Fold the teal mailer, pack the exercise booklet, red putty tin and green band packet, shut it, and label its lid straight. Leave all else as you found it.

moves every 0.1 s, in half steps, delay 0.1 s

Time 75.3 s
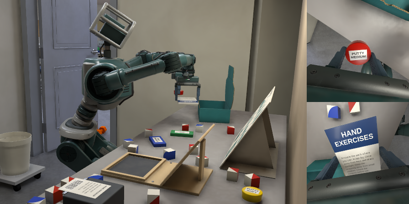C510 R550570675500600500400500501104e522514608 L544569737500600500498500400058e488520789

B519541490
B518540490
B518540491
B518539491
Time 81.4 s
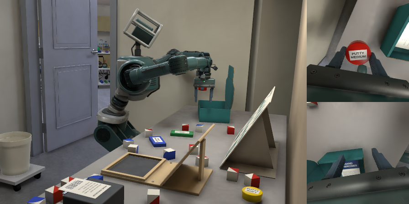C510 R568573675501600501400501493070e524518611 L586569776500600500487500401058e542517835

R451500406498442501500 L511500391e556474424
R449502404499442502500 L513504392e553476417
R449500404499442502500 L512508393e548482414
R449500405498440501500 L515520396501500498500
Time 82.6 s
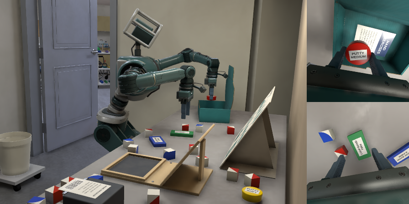C510 R540586624500600500475500403070e473538591 L591576733500600500487500401058e561515802

R501558498 L500500500
R500530500
hold
hold
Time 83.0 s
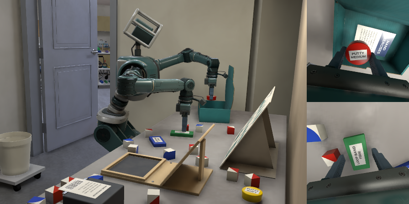C510 R540597623499600500484500401070e473538591 L591576733500600500487500401058e561515802

hold
R491512504501502498493 L501532498
R482526506 L501564498500498500500
R484534504500502500500 L499580498e510530494
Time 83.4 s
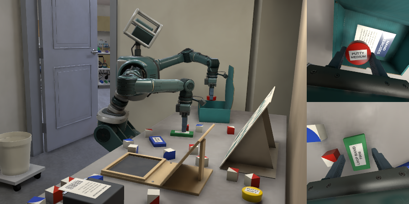C510 R539598624500600500483500401063e471539591 L591581733500600500487500401058e562518802

R493534502500500500487 L500574500e507524496
R498524501500500500500 L500560500e507524496
R500512500 L500542500
R500512500 L501528498
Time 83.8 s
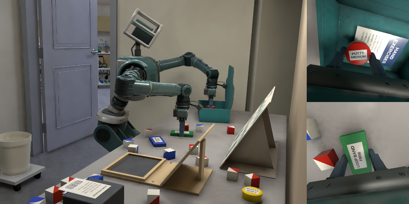C510 R537603624501600500483500402054e470539591 L591594733500600500488500401058e564523801

L500520500500500500513
R500510500499500502494
L500504500
hold
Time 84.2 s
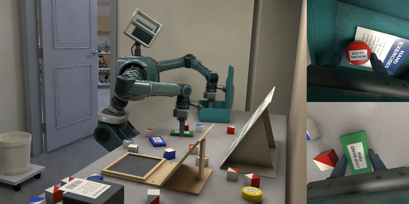C510 R537603624500600500483500402054e471539591 L591598733500600500488500401071e564524801

R500508500
R500496500 L501498498
R498478499 L501494498
R500438500 L500480500
R500404500 L499462502
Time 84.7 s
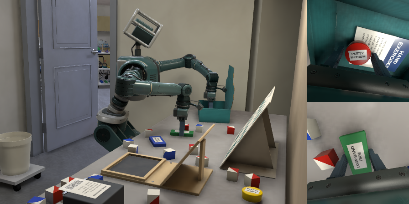C510 R537600624500600500483500402054e470539591 L591597732500600500488500401071e564524801

R505390505 L502432501
R511394513500498500500 L502404501e487452503
R534414536 L501390504
R553442558500498500500e587456507 L498396516500500500460
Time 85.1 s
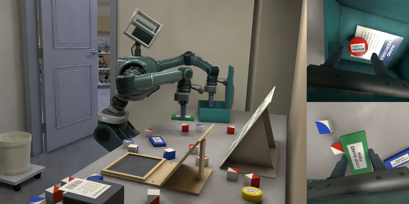C510 R539578626500600500483500401054e477536591 L591581733500600500488500401071e561515802

R569470574 L494420546499500496460
R574488580500498500500 L489446578499500489460
R575500584502496501500 L486468600498500485460
R575500582 L486482606498500483460e441500604
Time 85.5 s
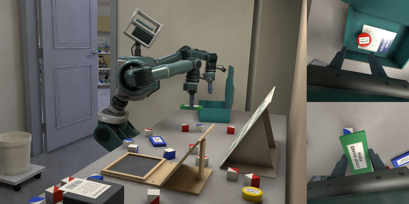C510 R553572641499600499485499401054e499527596 L590566744506600499488500401047e554511817

R575498582501498498500 L484488607498500483460e434506600
R572498579501498498500 L485488602498500485466
R560500564 L488490584498500485500
R542500542501498498500 L493494556500500485500
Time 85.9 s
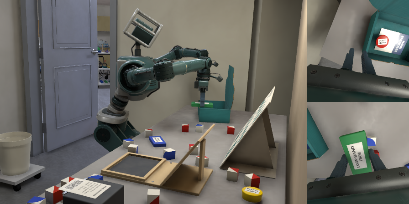C510 R569572658499600500487500401054e518522606 L587563766518598497488499401011e540514836

R521500520 L497496528501500490500
hold
R500500500
hold
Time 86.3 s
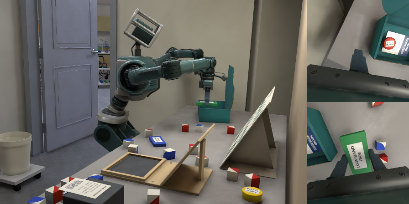C510 R573572662500600500487500401054e521522608 L587562772524597497488500401000e537515840

R501500504
R508500523
R516500550e535488532
R526500580e554482554
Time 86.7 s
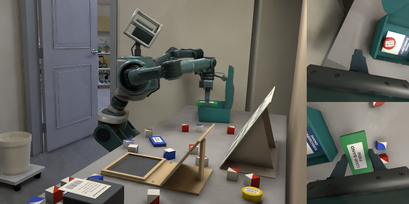C510 R574572665500600500487500401054e525521611 L586562772524597497488500401000e537515840

R534498598e564486569
R535500607e567488582
R535500609e562490587
R535500609e556494592
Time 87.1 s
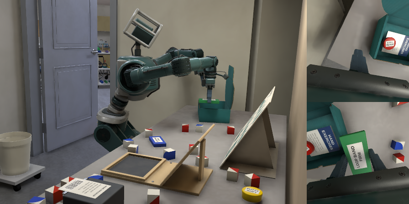C510 R581572685500600499487499401054e538518628 L587563772524597497488500401000e537515840

R534506604e550500592
R529534586
R521568560
R513596530
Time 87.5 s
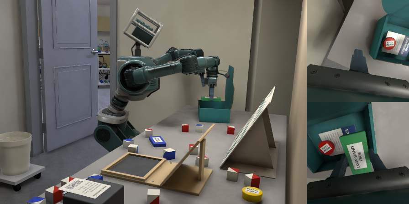C510 R587577705500600499487499401054e547521644 L587562772524597497488500401000e537515840

R506604510
R500588500
R498564499
R501538498
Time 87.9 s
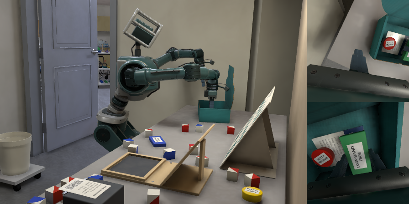C510 R588596708500600500487500401054e549530645 L587562772524597497488500401000e537515840

R500522500500500500514
R500508500
R500504500
hold
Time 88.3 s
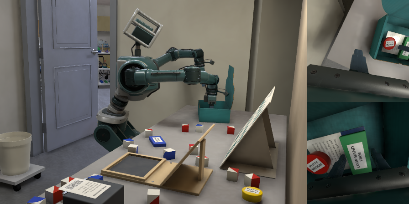C510 R588600708500600500487500401068e549532645 L587563772524597497488500401000e537515840

hold
R500498500
R500494500
R500480500
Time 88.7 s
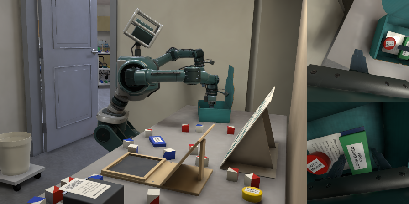C510 R588600708500600500487500401068e549532645 L587563772524597497488500401000e537515840

R500462500
R498432499
R498408499e492448500 L500496500
R499394496 L505478497
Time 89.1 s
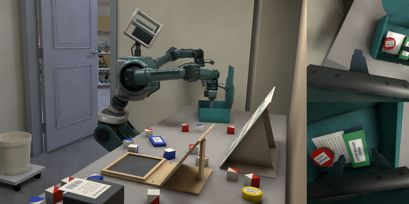C510 R588587708500600500487500401068e548525645 L587562772524597497488500401000e537515840

R497396487 L512456493
R493416457 L518434486
R489438427500500500487 L523416483e510458470
R484460405503498497500 L526406480
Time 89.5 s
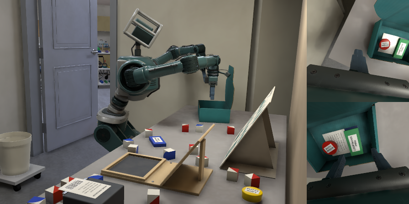C510 R587569700501600500487500401067e544517638 L590550769524597497488500401000e539510836

R484474398506496493500 L526406480
R486482397508494492500 L527410478
R487482395509492490500 L530412475
R493482397509492488500e431510419 L533420461e519456437
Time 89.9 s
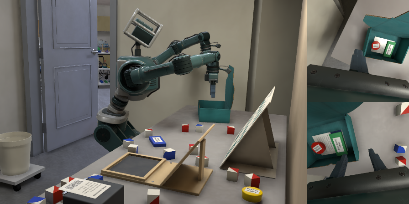C510 R584564678507600506492507401055e531518619 L595531765523597497488500401000e542501826

R505480404509494488500e436508437 L539430448e522456425
R542480422509494490500 L546448436
R577482444509492490500 L549464426501500498500
R599484464507492488500 L550484422
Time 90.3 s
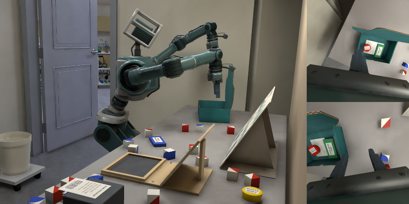C510 R591560661514598514498514401055e524520611 L604519752523597497488500401000e548494809

R602484474507494488500 L549494418
R585486484507494488500 L550500416
R561490489509494488500 L547502417501500498500
R532496496 L537502433
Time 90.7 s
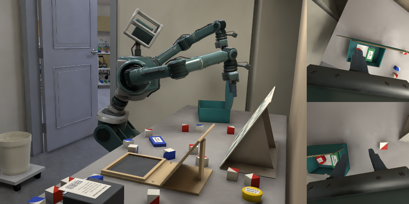C510 R608557657522595521504520402055e530522616 L614519734523597497488500401000e554494787

L525500455
L514500479
hold
hold
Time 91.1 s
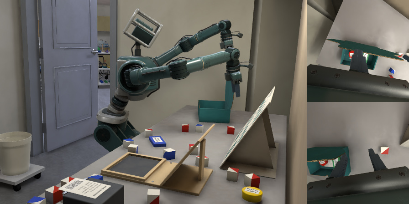C510 R610557657523595521504521402055e531522616 L617519728523597497488500401000e555496778

hold
L496514499e498496514
L491530495
L488532497
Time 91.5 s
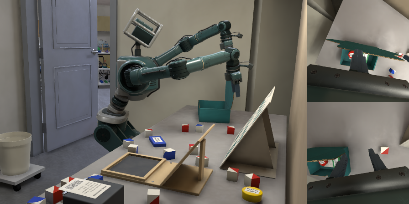C510 R610557657523595521504521402055e531522616 L616522728524597497488500401000e555495781

L489522501
L485512502
L479506503
L474508503
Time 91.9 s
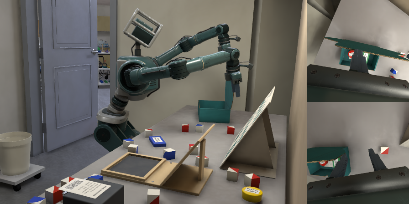C510 R610557657523595521504521402055e531522616 L613524728524597497488500401000e555495785

L470512502
L466520503
L464530505
L464542503
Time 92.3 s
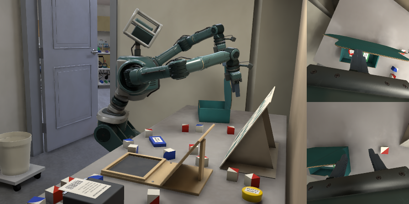C510 R609557657523595521504521402055e531522616 L606525729526597497488500401000e553494792

R502502499 L468556504e497508532
R504502499500500500500 L477570502
R504502499 L483572502
L487562501
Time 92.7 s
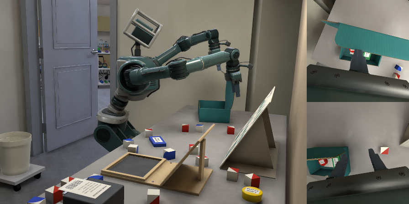C510 R610557657523595521504521402055e530522616 L600535730525597497488500401000e553496798

L496558499
L507556498
L513552499
L517544498e509514498
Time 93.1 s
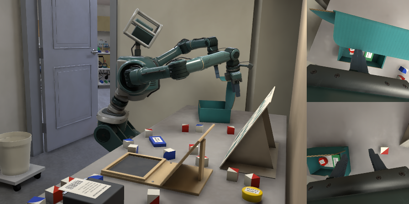C510 R610557657523595521504521402055e530522616 L600546729524597497488500401000e555501800

L521540499
L525532499
L521522499
L492492506
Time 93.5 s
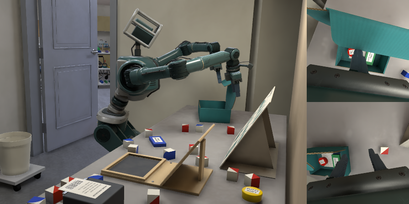C510 R610557657523595521504521402055e530522616 L604552729524597497488500401000e557503798

L462464517
L449450544
L454458572499500502540
L471478594495504503540e461502591
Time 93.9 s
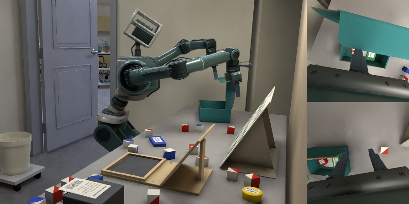C510 R610557657523595521504521402055e530522616 L596544737524597497488500401002e552500808

L489496603493506502540e459518597
L503512604491508504540e462536595
L512522601489510503535e464546588
L522526597487512503500e465550577
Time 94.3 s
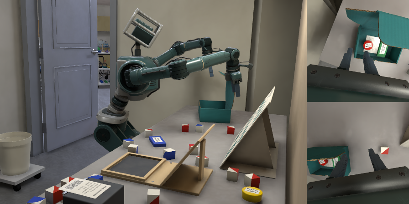C510 R610557657523595521504521402055e530522616 L596545759522597489482493402038e544507828

L529528591487512503500e469548560
L553530574487510503500
L575532553489510503500
L593530523491510502500
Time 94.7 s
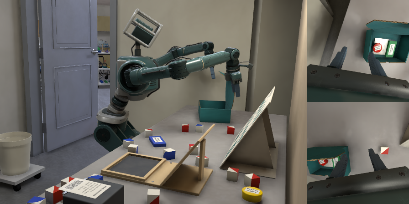C510 R610557657523595521504521402055e530522616 L606551774519596478475483405055e541516836

L598526499493508502500
L581520491496504501500
L558512491e532498459
L530504496
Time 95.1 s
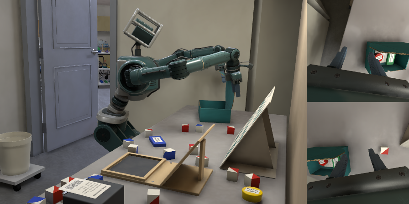C510 R610557657523595521504521402055e530522616 L623555774516595473471479407055e550518827

L511500497
hold
hold
hold
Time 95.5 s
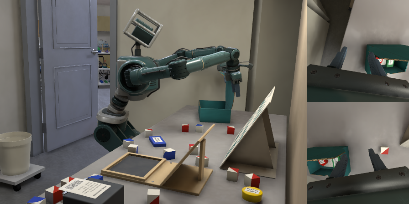C510 R610557657523595521504521402055e530522616 L624556773517595473471479407055e551517826

L500500500
R507500506 L503500497
R518500517500498500500 L507500489
R519500524 L504500485
R503500519 L495502488
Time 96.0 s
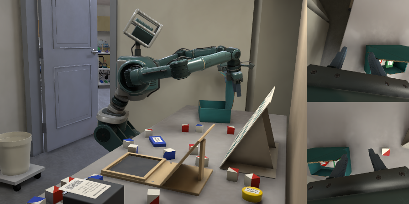C510 R612557660523595522505521402055e533522619 L625556772517595473471479407055e552517824

R489500511499500502500 L486500492
R481500509499500504500 L479498494501500504500
R477500510499498510500 L474500495503502511500
R470502513500496516500 L469500494504504516500
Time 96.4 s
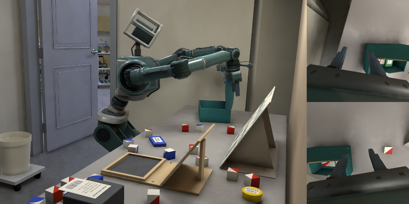C510 R609557662519596521505520402054e533521619 L621556771514596475472479406054e551517825

R464502519501494521500 L461500490505504520500
R457500530500494525500e507488514 L453500481506506524500
R458500540500494523500 L451498468506506522500
R464502550500494516500 L453500458504504518500
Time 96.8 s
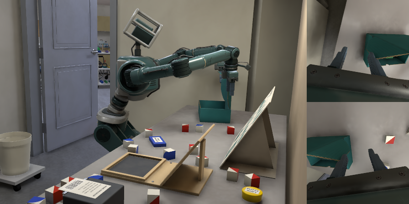C510 R601557666504598521505521402054e534519621 L613555768499598479472480406054e552515823

R471504552499498510500 L461502454501502511500
R482504553 L470504450e504490486
R492504552 L481502449
R503502551 L493502450
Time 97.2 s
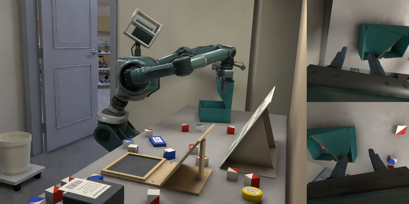C510 R597557677499598520505520402055e536519625 L606555759494598480472479406055e553514820

R508502525 L502502476
R503502482 L507502519
R502502447 L511500551500500500500
R505500435 L519500559
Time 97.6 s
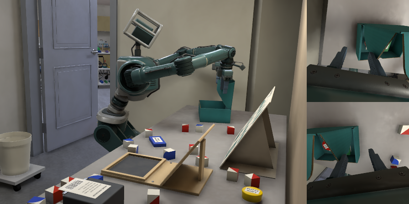C510 R598557675499598520505520402055e536519625 L607556761494598480472479406055e553514820

R515498438502506501500 L529498555498494499500
R523494446504520499500 L535494549496480499500
R521492460502524499500 L530494535496476499500e494496509
R511494482 L514496516
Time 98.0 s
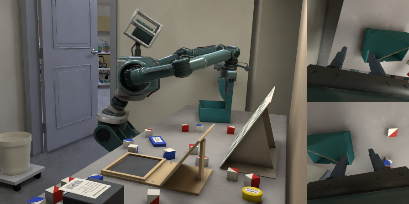C510 R601556664502597522495522403055e534520621 L613555770496597477482477404055e552515823

L503498503501496498500
hold
hold
R524500504501516502500 L523500492501486504500
